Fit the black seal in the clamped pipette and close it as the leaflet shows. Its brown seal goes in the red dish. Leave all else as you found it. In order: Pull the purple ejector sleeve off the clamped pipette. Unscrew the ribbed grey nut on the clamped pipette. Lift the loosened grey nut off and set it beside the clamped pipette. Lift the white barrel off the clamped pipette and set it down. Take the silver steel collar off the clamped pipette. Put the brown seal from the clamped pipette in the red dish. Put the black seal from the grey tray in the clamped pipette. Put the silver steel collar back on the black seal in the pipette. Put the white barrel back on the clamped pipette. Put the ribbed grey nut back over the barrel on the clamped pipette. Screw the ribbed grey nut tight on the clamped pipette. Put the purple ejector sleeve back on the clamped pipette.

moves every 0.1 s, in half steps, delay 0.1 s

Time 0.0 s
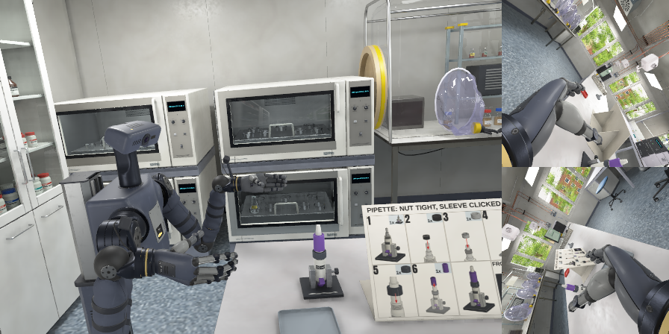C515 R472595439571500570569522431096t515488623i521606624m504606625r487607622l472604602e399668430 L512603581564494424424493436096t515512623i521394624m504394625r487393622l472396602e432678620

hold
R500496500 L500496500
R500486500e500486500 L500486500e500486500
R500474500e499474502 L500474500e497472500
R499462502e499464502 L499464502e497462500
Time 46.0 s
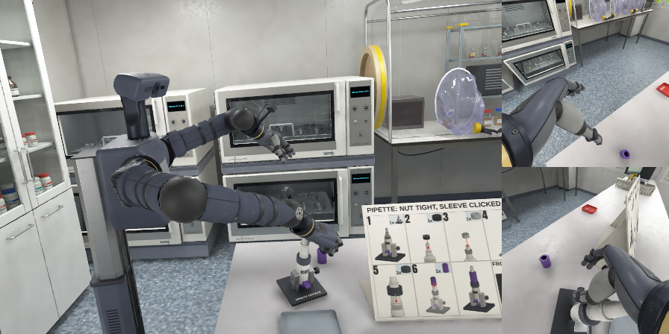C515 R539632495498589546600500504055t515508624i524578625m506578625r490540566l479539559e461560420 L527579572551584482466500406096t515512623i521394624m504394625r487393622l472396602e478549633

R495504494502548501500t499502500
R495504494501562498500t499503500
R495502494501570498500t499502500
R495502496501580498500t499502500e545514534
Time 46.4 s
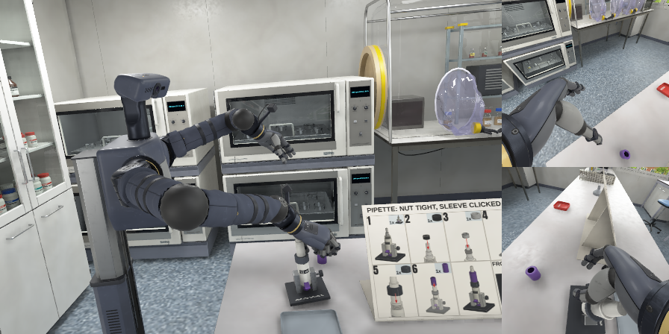C515 R539632494514589544595500469052t515512624i524578625m506578625r490540566l479539559e461563419 L527579572551584482466500406096t515512623i521394624m504394625r487393622l472396602e478549633

R494502501501596498500t499502500
R494502505501608498500t499502500e590510586
R492502507501612498500t500502500e595510607
R492506511500612500500t500502500e588522619
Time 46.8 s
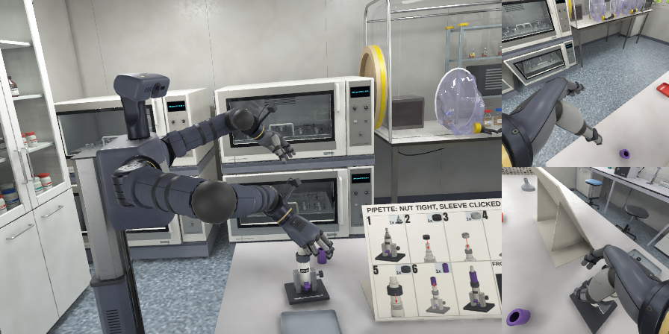C515 R540631493542588520542501409049t514514624i524578625m506578625r490542566l479540559e480566436 L527579571551584482466500406096t515512623i521394624m504394625r487393622l472396602e478549633

R491508516497612500500e578504629 Le500502500
R494508515497614500500r499498501e566476638
R498502513496614499500t501501500e548462632
R502504511497614500500t501500500r499498501e533466625
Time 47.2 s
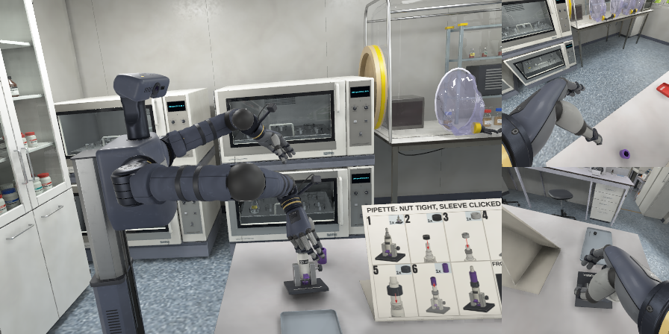C515 R538632494543589482461500408048t514515624i524578625m506578625r490541566l478540559e493562463 L526578572551584482466500406096t515512623i521394624m504394625r487393622l472396602e478549633

R510504510498614499500r500498501e525496612
R517506508498612499500e516534585
R513508502499608502500r501501499l501499501e512548574
R508508496499596504500r500501499e504534574 Le500500500
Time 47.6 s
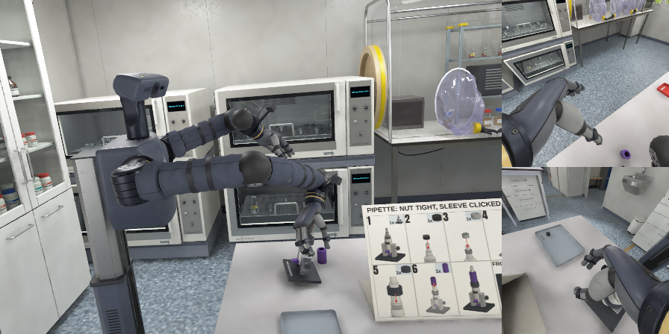C515 R539631496522588458410501456048t515515624i524578625m506578625r490539567l479539559e497563478 L526579572551584482466500406096t515512623i521394624m504394625r487393622l472396602e478549633

R505510494500578503500e501520571 Le500502500
R502508494500552500500e500516550 L499500494
R501504496500524500500e497510520
R500504497500508500500
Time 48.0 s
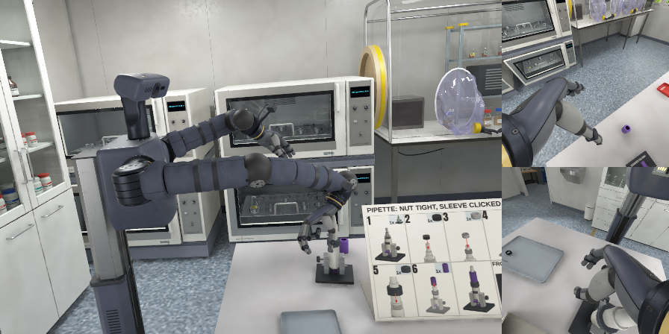C515 R539631495499588453400500503048t515515624i524578625m506578625r490540566l479539560e497567492 L526579572551584482466500406096t515512623i521394624m504394625r487393622l472396602e478549633

hold
hold
R500504500t500505500i500495500m500495500 L502500501
hold
Ri500495500m500495500
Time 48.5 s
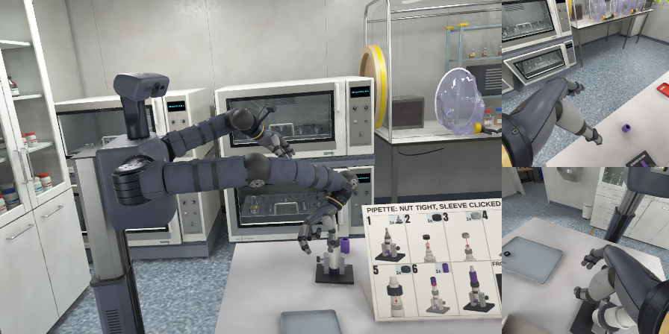C515 R539631495499588453400501504046t515516624i524577625m506577625r490540566l479539560e497567492 L526579572551584482466500406096t515512623i521394624m504394625r487393622l472396602e478549633

Rt500504500i500495500m500495500
Rm500496500
Rt500504500
Rt500506499i500497499m500497499l500500499
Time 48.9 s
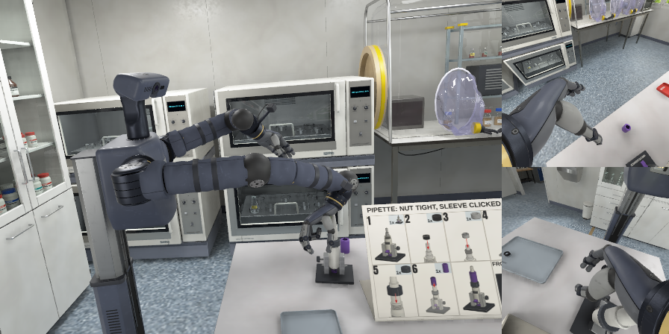C515 R539631495499588453400501504033t515522624i524570625m506570625r490540566l479539560e497567492 L526579572551584482466500406096t515512623i521394624m504394625r487393622l472396602e478549633

Rt500501500i500499500m500499500
R498504499500494503500t500506499i500497500m500497499r500500499
R496504499500476503500t500499501i500501501m500501501r500501500
R494504498499452502500e501472473
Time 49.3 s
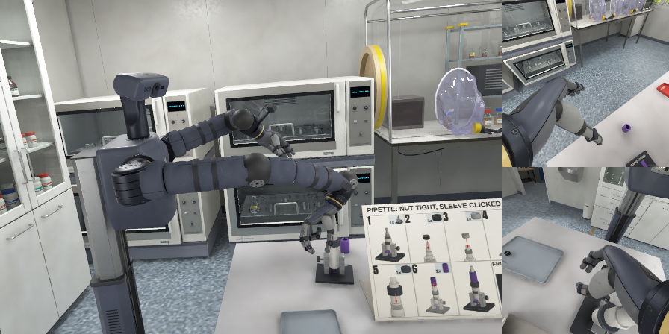C515 R539632495500588453400501502027t515526624i524568625m506568625r490540566l479539559e497566492 L526579572551584482466500406096t515512623i521394624m504394625r487393622l472396602e478549633

R493502500499428502500l500500501
R493498500499416502500e493456452
R491496498499412502500
R492498497500410500500
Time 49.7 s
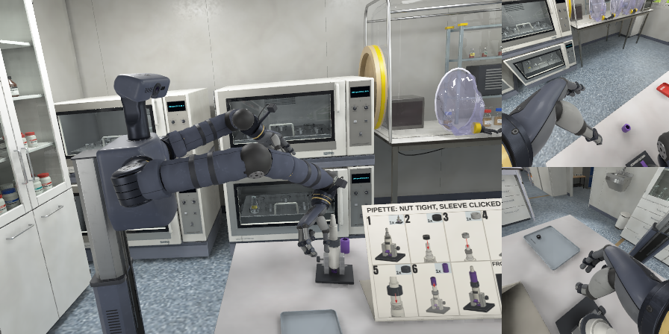C515 R539632495525588460416500446029t515525625i524569626m506569626r490541566l478539560e496555481 L527579572551584482466500406096t515512623i521394624m504394625r487393622l472396602e478549633

R495500494500410500500r500499500
R496500495500410503500e481466435
R498500493500410503500e478486416
R498500493500410500500e474512395
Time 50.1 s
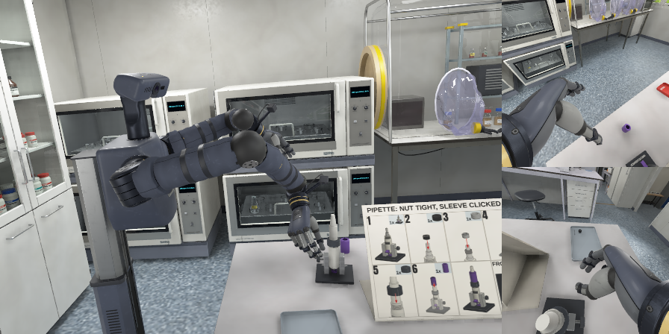C515 R539632495544589486470500405030t515524625i524569626m506569626r490540566l478539560e492548467 L526579572551584482466500406096t515512623i521394624m504394625r487393622l472396602e478549633

R499500492501410498500e463532377
R500500493501410498500e450534374
R503500492500410500500e438524383
R502500494500410500500e428526390
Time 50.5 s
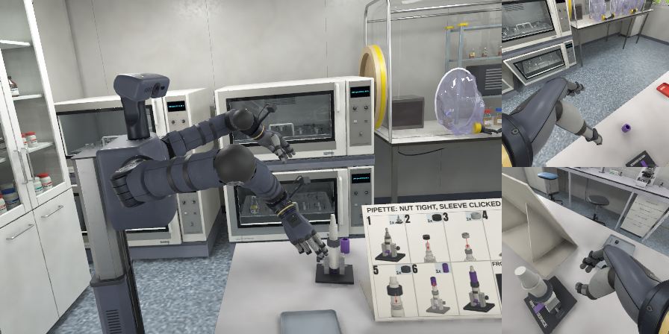C515 R539632494543589518538500408030t515524625i524569626m506569626r490540566l478539560e482554441 L526579571551584482466500406096t515512623i521394624m504394625r487393622l472396602e478549633

R504500495501410498500e415542390
R504502495501410498500e413546404
R506502492500410500500e425530430
R508500493500422500500
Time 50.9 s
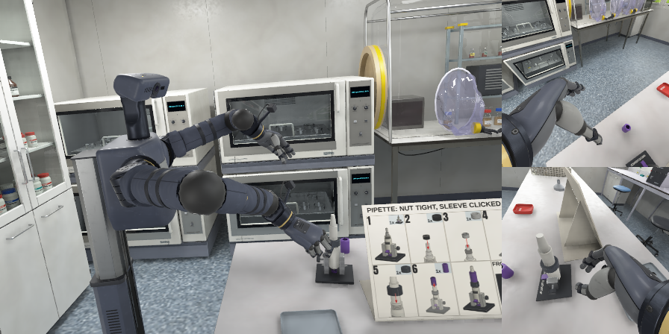C515 R539632495521589541589500453030t515524625i524569626m506569626r490540566l478539560e464561422 L526579572551584482466500406096t515512623i521394624m504394625r487393622l472396602e478549633

R508498496503444500500
R506498499503460500500
R504500501502466501500
R503500500500466500500
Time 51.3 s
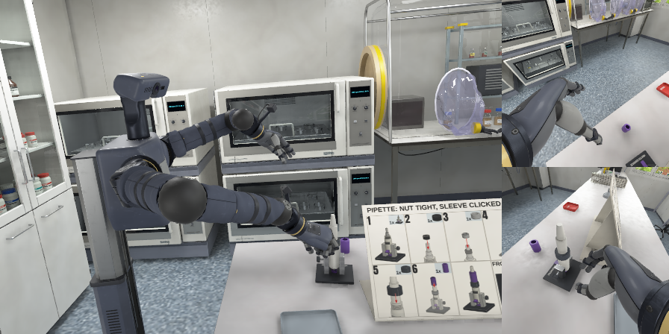C515 R539632494503588547600501493030t515524625i524569626m506569626r490540566l478539560e462558420 L526579572551584482466500406096t515512623i521394624m504394625r487393622l472396602e478549633

R505500496500466500500e510474513
R507500498500470500500
R504498501498472499500
R502500501500472500500e496544489
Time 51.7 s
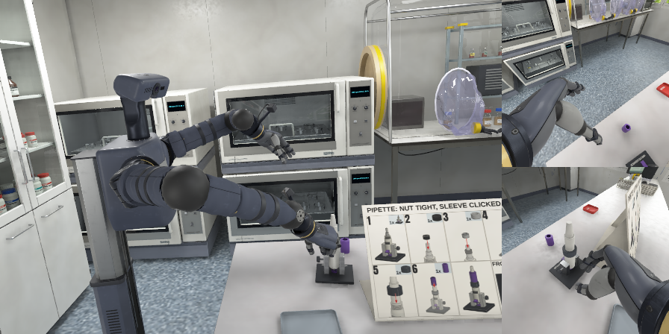C515 R540632494491588546599501517030t515524625i524569626m506569626r490540566l478539560e463556422 L526579572551584482466500406096t515512623i521394624m504394625r487393622l472396602e478549633

R500500500501482498500
hold
R499498502500498500500
hold
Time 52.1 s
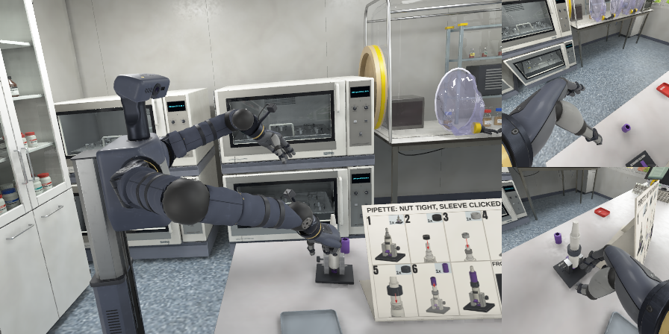C515 R540632494487588545596500528030t515524625i524569626m506569626r490540566l478539560e463561421 L526579571551584482466500406096t515512623i521394624m504394625r487393622l472396602e478549633

hold
R500500500t500497500i500503500m500503500
Rt500491500i500509500m500509500
hold
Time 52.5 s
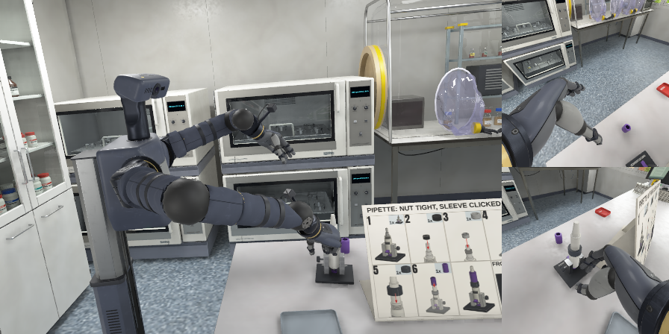C515 R540632494487588545596500528031t515524625i524570626m506570626r490540566l478539560e463561421 L526579572551584482466500406096t515512623i521394624m504394625r487393622l472396602e478549633

hold
hold
hold
hold
hold
